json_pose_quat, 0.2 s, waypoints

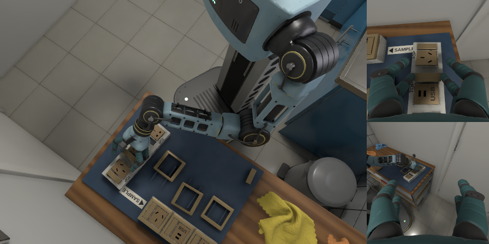R 359 -300 409, 52 70 -49, 82 -57 5, 112, tips 19 -66 131, 19 66 131, -19 66 131, -19 -66 131. L 546 142 86, 64 22 -74, 32 -95 -1, 69, tips 19 43 131, 19 -43 131, -19 -34 133, -19 34 134. Base. Camera 463 343 987, -15 -23 -96, -86 51 2
{"right": {"position": [0.359, -0.300, 0.409], "rotation": [0.214, -0.757, -0.412, -0.460], "gripper": 0.112, "thumb": [0.019, -0.066, 0.131], "index": [0.019, 0.066, 0.131], "middle": [-0.019, 0.066, 0.131], "ring": [-0.019, -0.066, 0.131]}, "left": {"position": [0.546, 0.142, 0.086], "rotation": [0.063, -0.920, -0.148, -0.358], "gripper": 0.069, "thumb": [0.019, 0.043, 0.131], "index": [0.019, -0.043, 0.131], "middle": [-0.019, -0.034, 0.133], "ring": [-0.019, 0.034, 0.134]}, "base": [0.000, 0.000, 0.000]}

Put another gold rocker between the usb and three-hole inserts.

{"left": {"position": [0.545, 0.144, 0.082], "gripper": 0.070, "middle": [-0.019, -0.025, 0.133], "ring": [-0.019, 0.024, 0.133]}}
